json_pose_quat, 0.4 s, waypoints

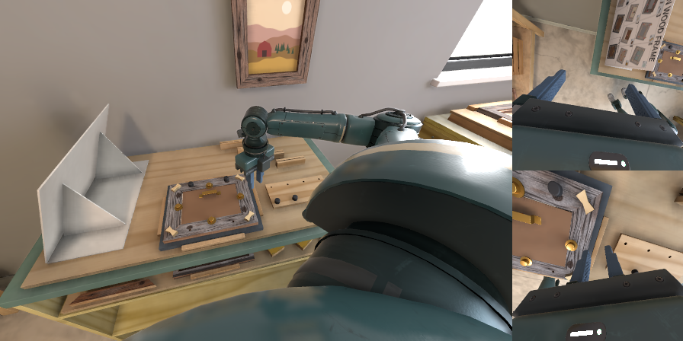R 396 -363 84, 1 0 -100, -4 -100 0, 27. L 596 253 413, 29 -19 -94, -56 -83 -1, 110. Base. Head -45 42. Camera 88 -59 522, 52 -53 -67, -71 -71 0
{"right": {"position": [0.396, -0.363, 0.084], "rotation": [0.000, 1.000, -0.018, 0.006], "gripper": 0.027}, "left": {"position": [0.596, 0.253, 0.413], "rotation": [0.048, 0.942, -0.287, 0.167], "gripper": 0.110}, "base": [0.000, 0.000, 0.000], "head": [-0.786, 0.734]}

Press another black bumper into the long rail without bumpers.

{"right": {"position": [0.319, -0.388, 0.070], "rotation": [0.000, 1.000, -0.018, -0.001]}, "head": [-0.784, 0.734]}
